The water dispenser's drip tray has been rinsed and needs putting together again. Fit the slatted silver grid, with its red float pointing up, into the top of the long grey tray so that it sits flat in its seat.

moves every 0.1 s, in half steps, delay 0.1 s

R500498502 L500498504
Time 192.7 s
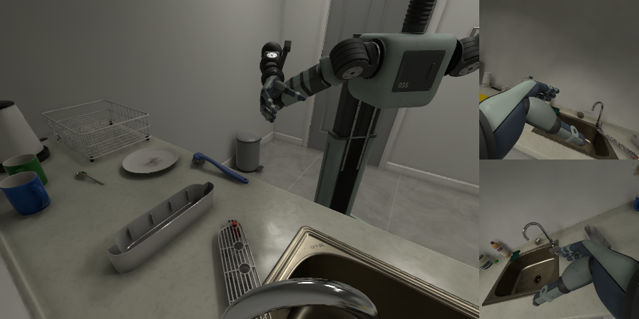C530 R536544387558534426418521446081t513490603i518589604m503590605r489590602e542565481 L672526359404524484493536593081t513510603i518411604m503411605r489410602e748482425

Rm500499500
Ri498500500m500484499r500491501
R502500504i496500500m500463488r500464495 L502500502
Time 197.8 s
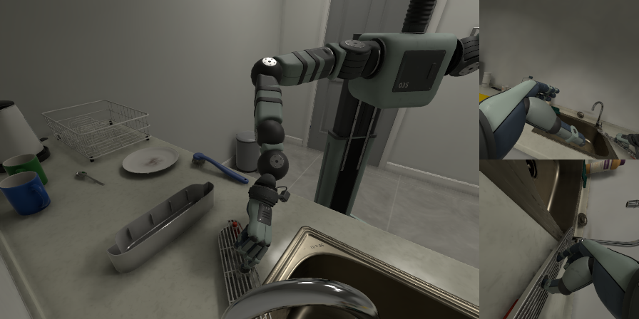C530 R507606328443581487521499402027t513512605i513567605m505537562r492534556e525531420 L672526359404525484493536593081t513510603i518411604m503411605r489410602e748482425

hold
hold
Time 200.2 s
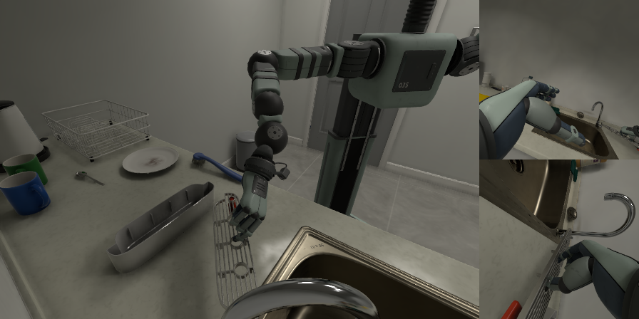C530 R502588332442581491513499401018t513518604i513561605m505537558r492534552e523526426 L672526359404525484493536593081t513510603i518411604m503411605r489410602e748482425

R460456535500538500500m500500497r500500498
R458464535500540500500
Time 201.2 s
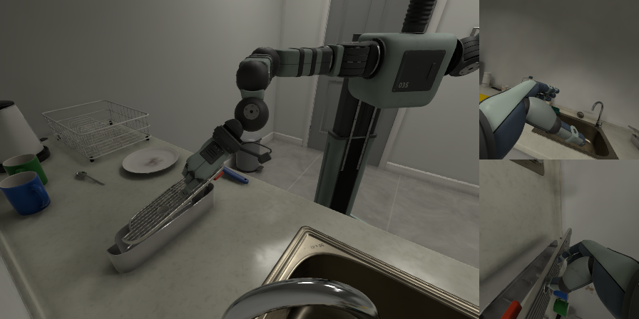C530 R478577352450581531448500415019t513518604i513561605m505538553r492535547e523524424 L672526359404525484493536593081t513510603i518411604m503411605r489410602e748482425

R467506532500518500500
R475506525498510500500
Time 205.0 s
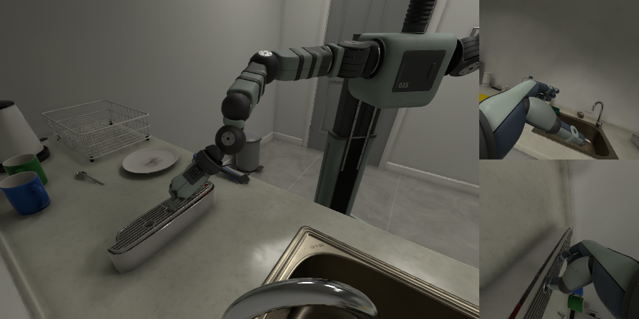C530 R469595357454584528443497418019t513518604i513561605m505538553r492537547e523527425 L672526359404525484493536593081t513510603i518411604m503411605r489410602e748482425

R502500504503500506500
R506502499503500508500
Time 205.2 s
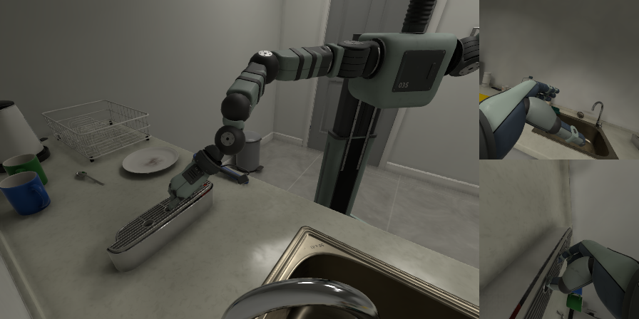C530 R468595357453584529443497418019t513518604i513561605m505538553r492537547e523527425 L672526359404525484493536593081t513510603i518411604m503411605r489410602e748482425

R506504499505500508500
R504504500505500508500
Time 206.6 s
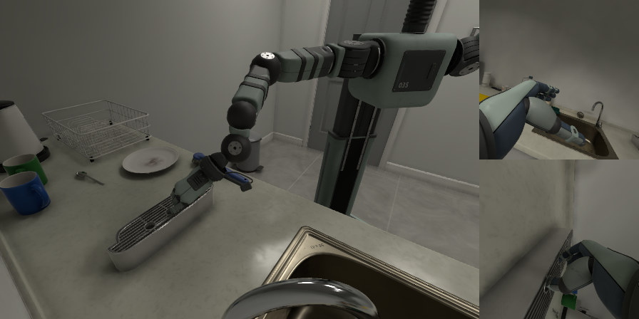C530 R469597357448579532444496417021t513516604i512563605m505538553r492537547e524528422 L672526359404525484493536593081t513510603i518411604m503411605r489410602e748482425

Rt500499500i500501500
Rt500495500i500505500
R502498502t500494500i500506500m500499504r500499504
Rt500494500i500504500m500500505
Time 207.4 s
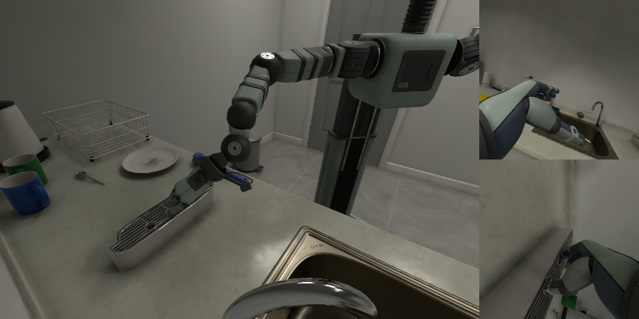C530 R469597357448579532444497417030t512510604i512568605m505537559r492535552e524528422 L672526359404525484493536593081t513510603i518411604m503411605r489410602e748482425

R512470499t500501500
R516462498i500499500
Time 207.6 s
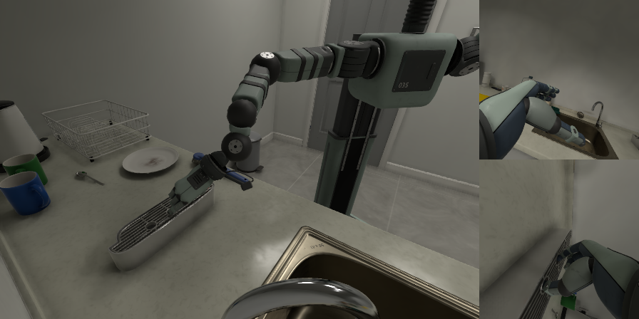C530 R469595356448579532444496417031t513509604i513568605m505536561r492534554e524527423 L672526359404525484493536593081t513510603i518411604m503411605r489410602e748482425

R524458499t500502500
R530452503
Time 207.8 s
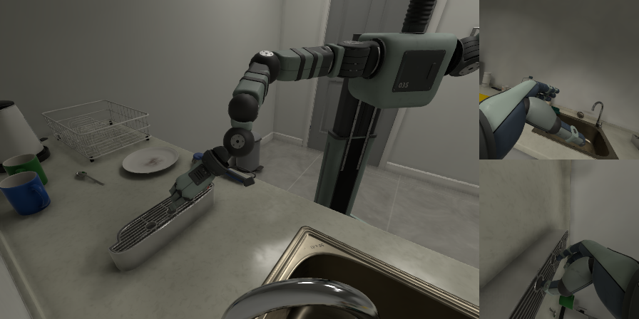C530 R471591356448579532444496417030t513509604i513568605m505536562r492534555e523526424 L672526359404525484493536593081t513510603i518411604m503411605r489410602e748482425

R537448506
R541446509
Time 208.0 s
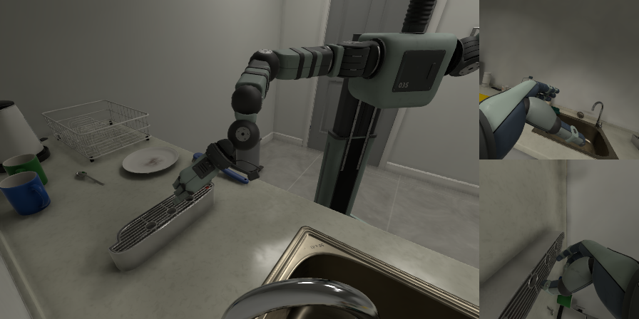C530 R474587356448579532444496417029t513510604i513568605m505536562r492534555e523525425 L672526359404525484493536593081t513510603i518411604m503411605r489410602e748482425

R546448511
R542454513502502498500
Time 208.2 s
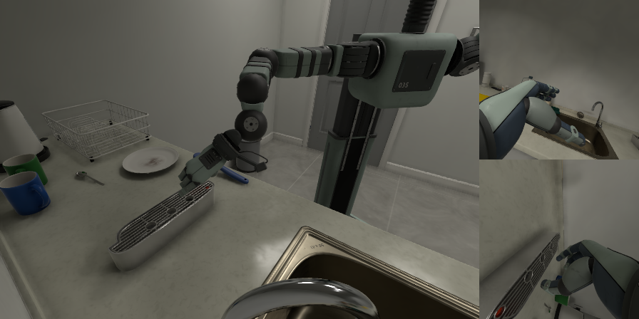C530 R478581356447579532444496417029t513510604i513568605m505536562r492534555e522524427 L672526359404525484493536593081t513510603i518411604m503411605r489410602e748482425

R533464510
R521478508
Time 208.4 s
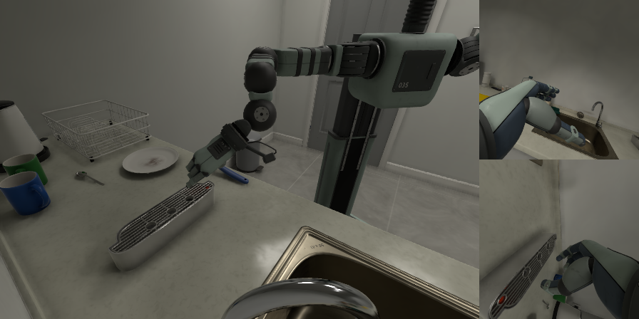C530 R482576358448579532444496417029t513510604i513568605m505536562r492534555e522524427 L672526359404524484493536593081t513510603i518411604m503411605r489410602e748482425

R511488505
hold
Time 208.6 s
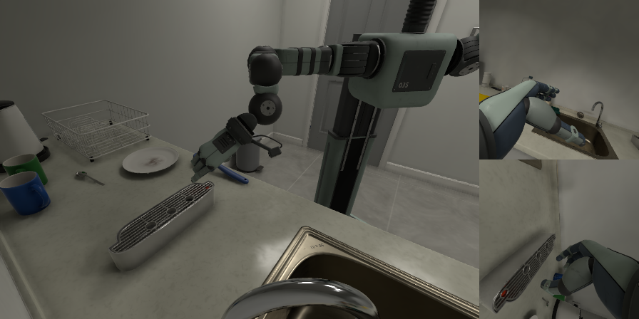C530 R485574358448579532443497418029t513510604i513568605m505536562r492534555e522523427 L672526359404524484493536593081t513510603i518411604m503411605r489410602e748482425

hold
hold
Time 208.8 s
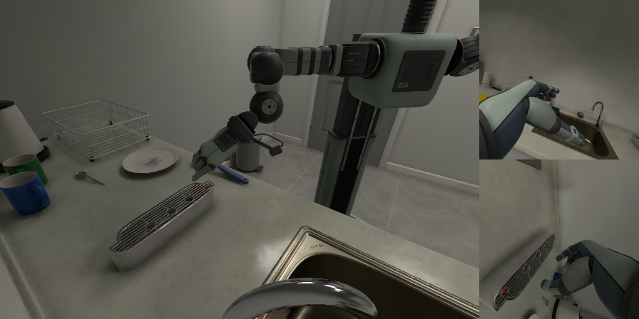C530 R485573358448579533443497418029t513510604i513568605m505536562r492534555e522523427 L672526359404525484493536593081t513510603i518411604m503411605r489410602e748482425

hold
hold
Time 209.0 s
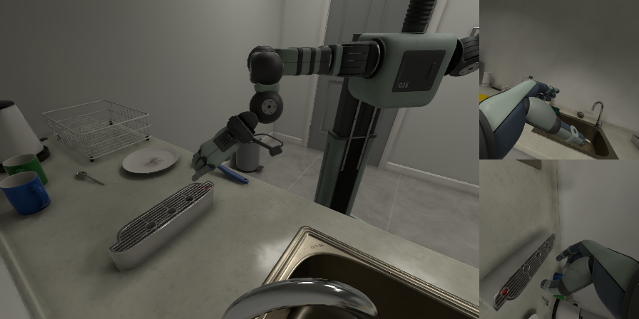C530 R485573358448579533443497418029t513510604i513568605m505536562r492534555e522523427 L672526359404525484493536593081t513510603i518411604m503411605r489410602e748482425

hold
hold
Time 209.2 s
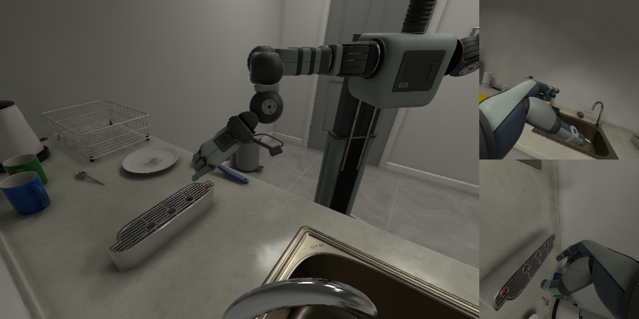C530 R485573358448579533443497418029t513510604i513568605m505536562r492534555e522523427 L672526359404525484493536593081t513510603i518411604m503411605r489410602e748482425

hold
hold
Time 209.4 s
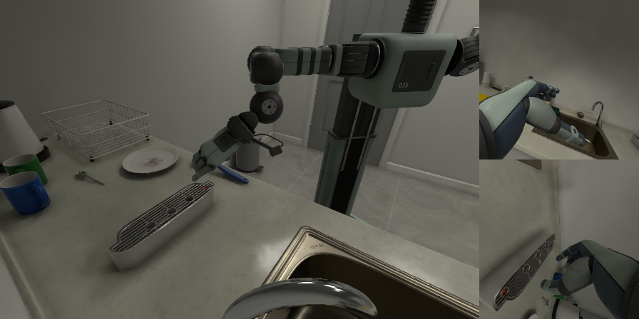C530 R485573358448579533443497418029t513510604i513568605m505536562r492534555e522523427 L672526359404525484493536593081t513510603i518411604m503411605r489410602e748482425

done
